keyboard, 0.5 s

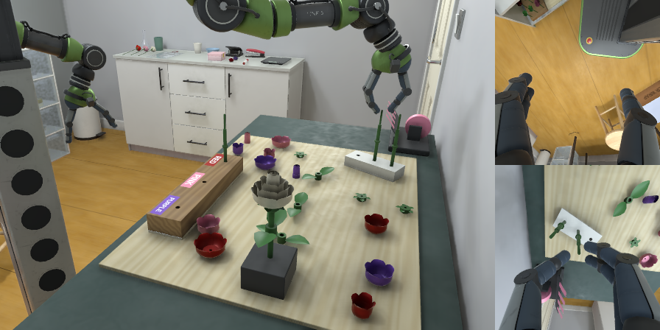R 344 280 961, 0 100 0, -99 0 11, 21, tips 0 -19 145, 12 18 147, -12 18 147. L -507 440 1214, 11 99 10, -76 15 -63, 126, tips 0 75 145, 12 -74 147, -12 -74 147. Base. Camera 1308, 0 42 91, 100 0 0

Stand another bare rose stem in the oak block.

R> f62
